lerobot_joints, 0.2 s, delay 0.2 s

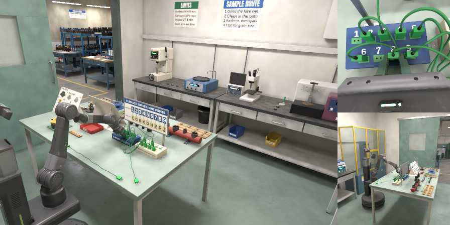R joints -12 32 79 -11 35 18, 696 50 75, 57 2 -82, 3 -100 0, 24. Torso joints 250. Base. Camera -378 -1280 948, 73 58 -36, 63 -77 4
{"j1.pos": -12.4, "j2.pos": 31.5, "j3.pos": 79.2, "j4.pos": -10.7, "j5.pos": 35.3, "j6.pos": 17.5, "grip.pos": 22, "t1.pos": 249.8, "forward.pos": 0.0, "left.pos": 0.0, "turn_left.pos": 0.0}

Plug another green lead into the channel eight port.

{"j1.pos": -12.4, "j2.pos": 31.5, "j3.pos": 79.1, "j4.pos": -10.6, "j5.pos": 35.5, "j6.pos": 17.4, "grip.pos": 35, "t1.pos": 250.0, "forward.pos": -0.1, "left.pos": 0.0, "turn_left.pos": 0.0}
